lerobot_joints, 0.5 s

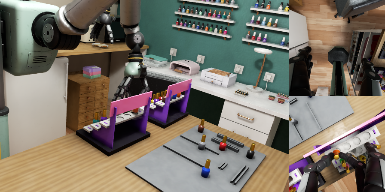R joints -4 133 -4 143 -70 16 -10, 276 -457 1027, -14 -30 -94, -90 45 -1, 9, tips 0 -15 145, 23 78 145, 0 11 146, -23 86 142. L joints 135 7 -128 78 -71 49 -116, 585 79 1158, 0 0 -100, 0 -100 0, 126, tips 0 76 145, 23 -74 147, 0 -74 147, -23 -74 147. Torso joints 732. Base. Camera -496 -1032 1397, 77 54 -34, 61 -78 14
{"right_j1.pos": -3.8, "right_j2.pos": 133.3, "right_j3.pos": -3.9, "right_j4.pos": 143.1, "right_j5.pos": -69.7, "right_j6.pos": 15.7, "right_j7.pos": -9.5, "right_grip.pos": 7, "right_thumb_x.pos": 0.0, "right_thumb_y.pos": -14.8, "right_thumb_z.pos": 144.5, "right_index_x.pos": 23.0, "right_index_y.pos": 78.0, "right_index_z.pos": 145.3, "right_middle_x.pos": 0.0, "right_middle_y.pos": 11.5, "right_middle_z.pos": 146.3, "right_ring_x.pos": -23.0, "right_ring_y.pos": 85.9, "right_ring_z.pos": 141.9, "left_j1.pos": 134.6, "left_j2.pos": 7.0, "left_j3.pos": -127.6, "left_j4.pos": 77.5, "left_j5.pos": -71.4, "left_j6.pos": 49.4, "left_j7.pos": -116.3, "left_grip.pos": 100, "left_thumb_x.pos": 0.0, "left_thumb_y.pos": 75.7, "left_thumb_z.pos": 144.9, "left_index_x.pos": 23.0, "left_index_y.pos": -74.0, "left_index_z.pos": 146.6, "left_middle_x.pos": 0.0, "left_middle_y.pos": -74.0, "left_middle_z.pos": 146.6, "left_ring_x.pos": -23.0, "left_ring_y.pos": -74.0, "left_ring_z.pos": 146.6, "t1.pos": 731.7, "forward.pos": 0.0, "left.pos": 0.0, "turn_left.pos": 0.0}

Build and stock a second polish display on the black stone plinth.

{"right_j1.pos": -6.7, "right_j2.pos": 132.8, "right_j3.pos": -3.7, "right_j4.pos": 142.0, "right_j5.pos": -69.4, "right_j6.pos": 14.9, "right_j7.pos": -9.7, "right_grip.pos": 0, "right_thumb_x.pos": 0.0, "right_thumb_y.pos": -3.1, "right_thumb_z.pos": 139.3, "right_index_x.pos": 23.0, "right_index_y.pos": 77.7, "right_index_z.pos": 145.4, "right_middle_x.pos": 0.0, "right_middle_y.pos": -6.5, "right_middle_z.pos": 138.3, "right_ring_x.pos": -23.0, "right_ring_y.pos": 86.6, "right_ring_z.pos": 141.5, "left_j1.pos": 134.6, "left_j2.pos": 7.0, "left_j3.pos": -127.6, "left_j4.pos": 77.6, "left_j5.pos": -71.4, "left_j6.pos": 49.4, "left_j7.pos": -116.3, "left_grip.pos": 100, "left_thumb_x.pos": 0.0, "left_thumb_y.pos": 75.7, "left_thumb_z.pos": 144.9, "left_index_x.pos": 23.0, "left_index_y.pos": -74.0, "left_index_z.pos": 146.6, "left_middle_x.pos": 0.0, "left_middle_y.pos": -74.0, "left_middle_z.pos": 146.6, "left_ring_x.pos": -23.0, "left_ring_y.pos": -74.0, "left_ring_z.pos": 146.6, "t1.pos": 731.7, "forward.pos": 0.2, "left.pos": -0.1, "turn_left.pos": 0.0}
